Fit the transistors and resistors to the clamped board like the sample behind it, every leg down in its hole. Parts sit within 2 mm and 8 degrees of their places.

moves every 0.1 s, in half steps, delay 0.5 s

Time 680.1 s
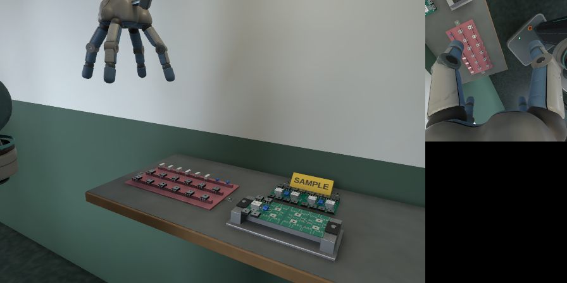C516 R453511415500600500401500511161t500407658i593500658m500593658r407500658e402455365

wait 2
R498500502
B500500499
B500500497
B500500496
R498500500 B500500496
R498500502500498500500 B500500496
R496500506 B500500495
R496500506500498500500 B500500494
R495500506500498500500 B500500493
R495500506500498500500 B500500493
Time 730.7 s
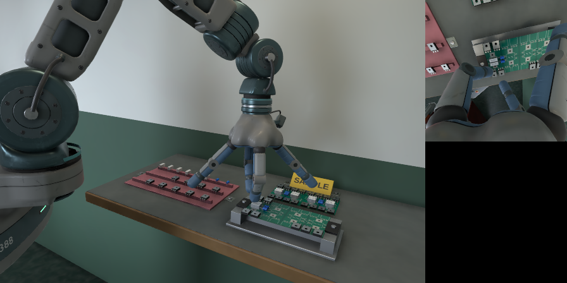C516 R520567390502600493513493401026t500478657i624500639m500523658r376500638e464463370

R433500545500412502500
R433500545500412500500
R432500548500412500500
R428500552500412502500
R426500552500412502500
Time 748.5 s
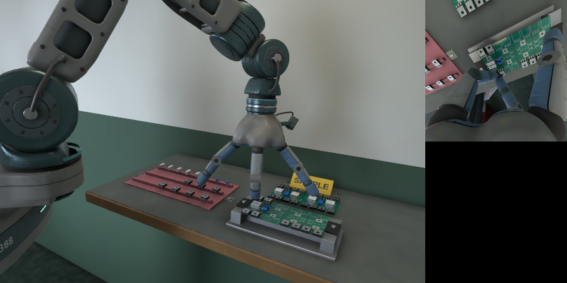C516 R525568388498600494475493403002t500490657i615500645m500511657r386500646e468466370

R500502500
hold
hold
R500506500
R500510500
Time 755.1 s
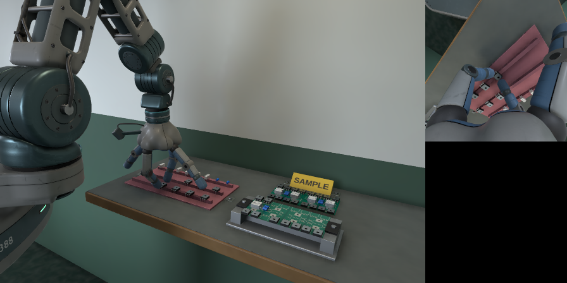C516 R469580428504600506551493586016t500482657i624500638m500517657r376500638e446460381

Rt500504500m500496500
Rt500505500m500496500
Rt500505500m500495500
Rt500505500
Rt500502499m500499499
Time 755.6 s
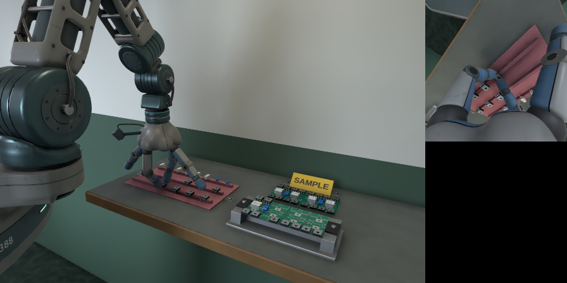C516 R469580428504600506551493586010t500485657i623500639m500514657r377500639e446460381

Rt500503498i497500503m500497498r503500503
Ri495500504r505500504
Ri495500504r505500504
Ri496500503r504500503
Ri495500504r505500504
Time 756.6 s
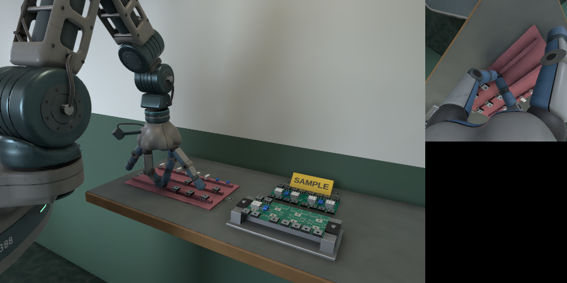C516 R469580428504600506551493586002t500490658i619500642m500511658r381500642e446460381

R500496500
R500488500
R502480498500502500500
R509468493500512500500
R519458486500528500500
R534458475500548500500
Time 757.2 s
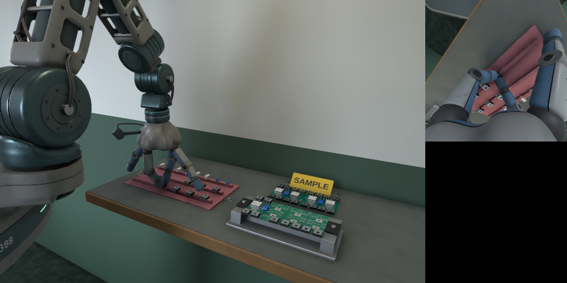C516 R469579428504600506551493586002t500490658i615500645m500511658r385500645e446460381

R547466462500566500500
R557478455500580500500
R561488455500588500500
R559496457500590500500
R557500459500592500500
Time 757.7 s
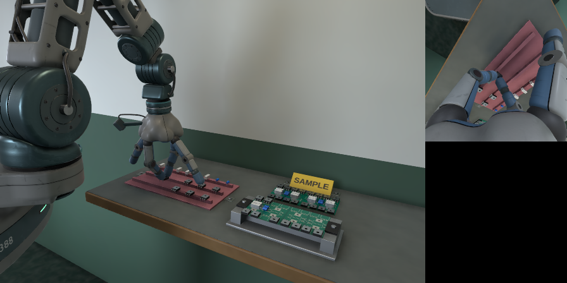C516 R471573427504600506559493580002t500490658i615500645m500511658r385500645e444458376

R553500460500592500500
R551500462500592500500
R549500464500590500500
R549500462498590500500
R551500462498590498500
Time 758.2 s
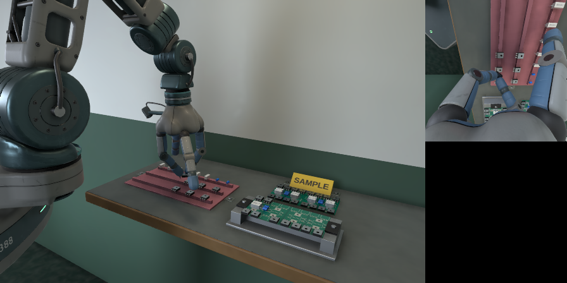C516 R485567416507600502598493520002t500490658i615500645m500511658r385500645e446457370

R551500462500592498500e530510498
R553500462500592498500
R555500457500590500500
R557500457500590500500
R561500455500588498500
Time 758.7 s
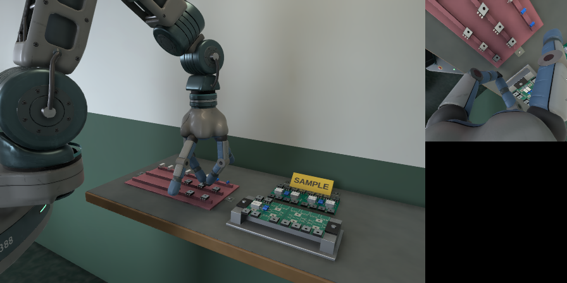C516 R499567405505600496579494439002t500490658i615500645m500511658r385500645e451459371

R559502455500578498500
R555506459500566498500
R545512464500552498500
R536514471500538500500
R521514484500520500500
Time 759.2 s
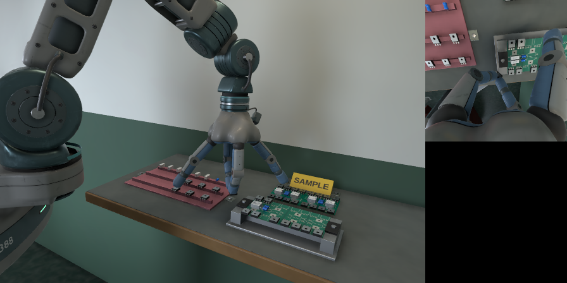C516 R513567394500600493506493400002t500490658i615500645m500511658r385500645e460462371

R507514493
R502508500
hold
hold
hold
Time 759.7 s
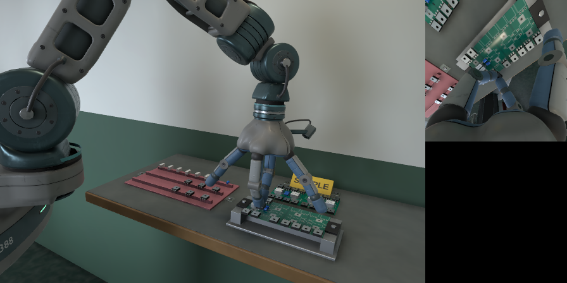C516 R526570384496600494451493413002t500490658i615500645m500511658r385500645e470467369

R500506500
R500510502
R500510502
R500508500
R500506500
R500506500
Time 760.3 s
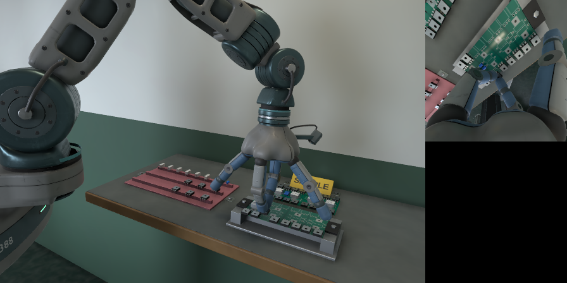C516 R527571383496600494449493414002t500490658i615500645m500511658r385500645e472467369

hold
hold
hold
R500502500
Rm500496498
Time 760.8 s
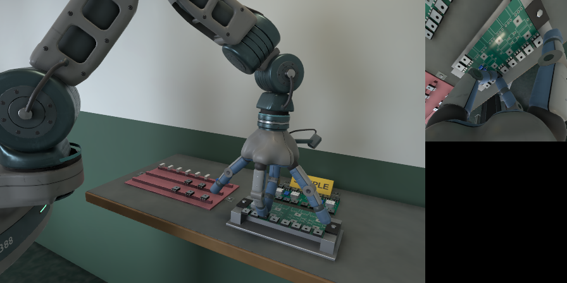C516 R527574383496600494449493414002t500490658i615500645m500511658r385500645e473468369

R500502500t500500499i502500499m500498498r498500499
Rt500496499i506500495m500502499r494500495
Rt500494500i508500493m500504500r492500493
Rm500505500
hold
Rm500502500
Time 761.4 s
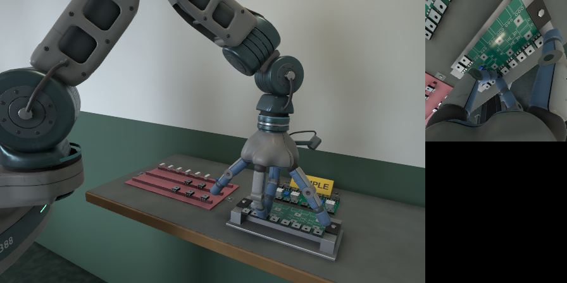C516 R527575383496600494449493414002t500491658i615500645m500511658r385500645e473469370

Rt500499500i501500499r499500499
hold
R500492500
R498484502
R489476511500492500500
R480472524500478500500t500494500m500506500
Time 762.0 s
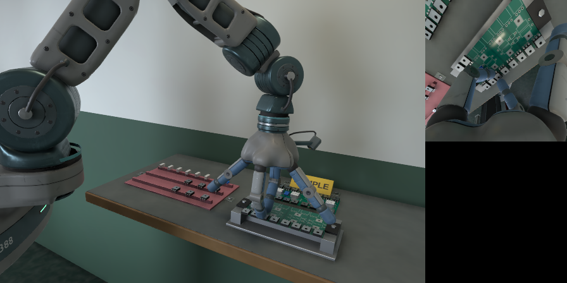C516 R527575383497600494449493414013t500484658i624500639m500516657r376500639e473469370

R469474539500456500500m500507500
R460482547500438500500t500495500
R456490552500422500500
R456496552500412500500
R458498550500408502500
R460498547500408502500
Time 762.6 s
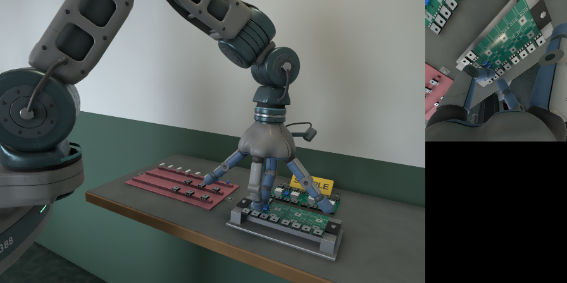C516 R525570386497600494456493411016t500483658i624500638m500517657r376500638e470466370

R460500545500408500500
R461500543500408500500
R463500543500408500500
R465500543500408500500e488498497
R463500541500408500500
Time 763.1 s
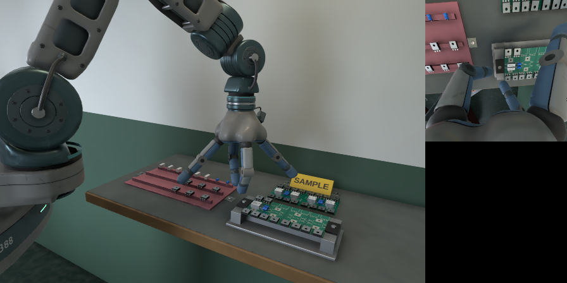C516 R514567399502600493526493404026t500478658i624500638m500523657r376500638e461462374

R463500541500408502500
R462500545500408502500
R462500547500408500500
R460502547500410500500
R458504550500412500500
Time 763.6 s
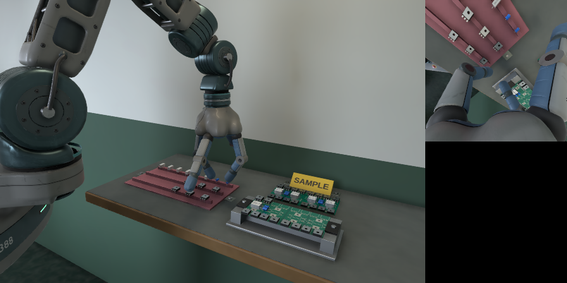C516 R504567411507600497590493457026t500478658i624500638m500523657r376500638e455461375

R460510549500420500500
R463516543500432500500
R473526532500446502500
R482530522500460502500
R491526513502478500500
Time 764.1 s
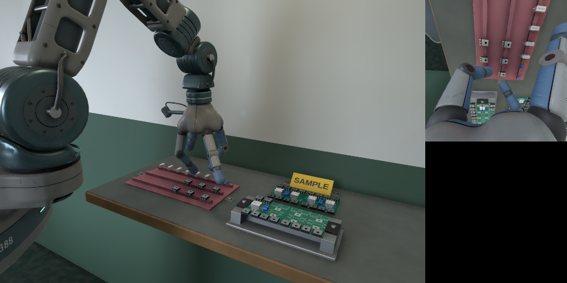C516 R494568423507600503591493540026t500478658i624500638m500523657r376500638e452461376

R496518504
R500508500500500500500
hold
R500500500
hold
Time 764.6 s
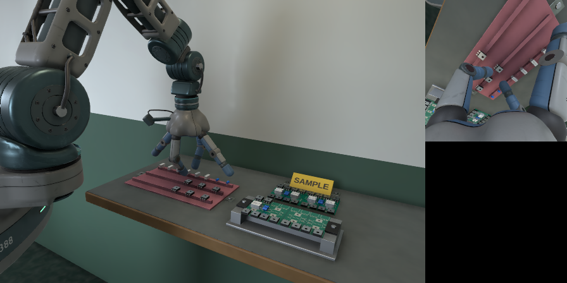C516 R486573434504600505554494584026t500478658i624500638m500523657r376500638e453463383

R500502498t500503500m500497500
R500508500t500503499i499500501m500497499r501500501
R500516500t500505500i500500499m500496500r500500499
R500518500m500496500
R500516498i501500499r499500499
R500510498t500502499i499500501m500497499r501500501
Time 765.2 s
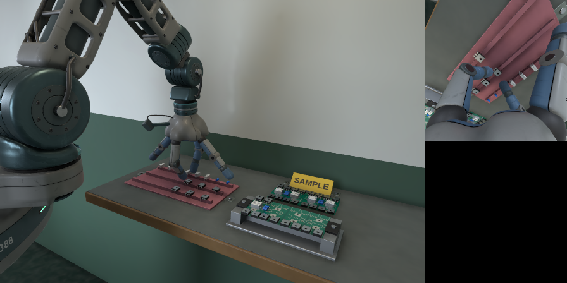C516 R485575434504600506551493586026t500478658i624500638m500523657r376500638e453464384

R500506500t500501500i501500500m500499500r499500500
Rt500502499i498500502m500498499r502500502
R500502500i495500504r505500504
Rt500504501i500500499m500497501r500500499
Rt500503501i502500498r498500498
